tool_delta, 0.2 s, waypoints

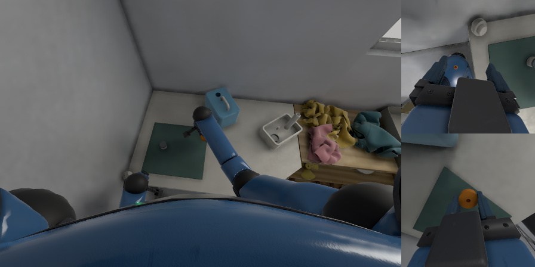R 21 827 402, 7 100 6, 65 0 -76, 42. L -279 802 146, -30 94 15, 46 0 89, 94. Camera 904, 0 89 45, 100 0 0

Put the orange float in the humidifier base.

R519511489499500509496 L500500500
